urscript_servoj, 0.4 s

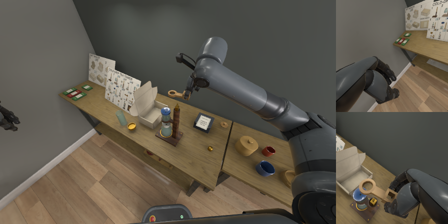R joints 53 56 -36 125 59 -101 94, 551 -122 1172, -7 29 -95, 90 -40 -19, 28, tips 17 24 123, 25 68 124, 6 69 124, -14 42 57. L joints -32 77 38 115 57 -75 49, 442 595 1133, 1 0 -100, -77 -64 -1, 20, tips 17 -29 124, 25 -65 124, 6 -65 125, -13 -41 67. Torso joints 733. Base. Head -4 46. Camera 131 -5 1490, 69 -4 -72, -6 -100 0
servoj([0.9325, 0.9800, -0.6221, 2.1800, 1.0255, -1.7697, 1.6355]) # right
rq_move(181) # right
set_thumb([0.017, 0.024, 0.123]) # right
set_index([0.025, 0.068, 0.124]) # right
set_middle([0.006, 0.069, 0.124]) # right
set_ring([-0.014, 0.042, 0.057]) # right
servoj([-0.5562, 1.3377, 0.6696, 2.0110, 0.9985, -1.3106, 0.8599]) # left
rq_move(203) # left
set_thumb([0.017, -0.029, 0.124]) # left
set_index([0.025, -0.065, 0.124]) # left
set_middle([0.006, -0.065, 0.125]) # left
set_ring([-0.013, -0.041, 0.067]) # left
set_torso([0.733])
set_base([0.000, 0.000, 0.0000])
set_head([-0.0629, 0.8006])

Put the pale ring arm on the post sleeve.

servoj([0.9981, 0.9720, -0.7898, 2.1946, 0.9731, -1.7712, 1.8675]) # right
rq_move(220) # right
set_thumb([0.019, 0.041, 0.119]) # right
set_index([0.024, 0.060, 0.122]) # right
set_middle([0.006, 0.060, 0.121]) # right
set_ring([-0.013, 0.042, 0.057]) # right
rq_move(202) # left
set_thumb([0.017, -0.028, 0.124]) # left
set_index([0.025, -0.064, 0.124]) # left
set_middle([0.006, -0.066, 0.125]) # left
set_ring([-0.013, -0.041, 0.066]) # left
set_base([0.000, 0.000, -0.0001])
